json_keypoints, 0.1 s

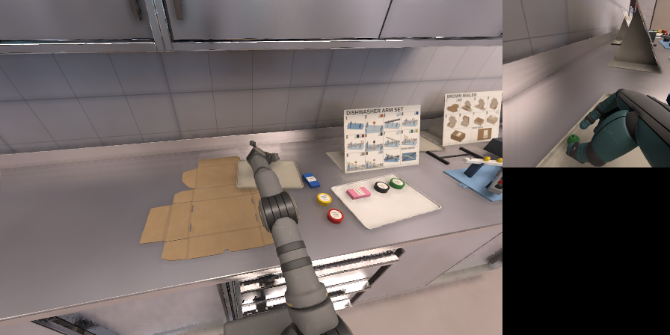R 757 -99 31, 70 2 -71, 4 -100 0, 13, tips 13 21 105, 13 57 106, 6 37 62. Base. Camera 26 142 564, 78 -16 -61, -20 -98 0
{"arm": {"points": [673.0, -101.7, 116.2, 756.8, -82.4, 30.8, 758.0, -115.6, 31.0], "thumb": [12.6, 21.3, 104.6], "index": [12.8, 57.4, 105.5], "middle": [5.6, 36.8, 62.2]}, "base": [0.0, 0.0, 0.000]}

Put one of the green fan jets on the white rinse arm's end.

{"arm": {"points": [681.5, -103.0, 98.8, 766.2, -85.1, 14.4, 767.5, -113.5, 14.5], "thumb": [12.6, 27.3, 104.6], "index": [12.8, 51.4, 105.5], "middle": [5.5, 36.9, 61.9]}, "base": [0.0, 0.1, 0.000]}
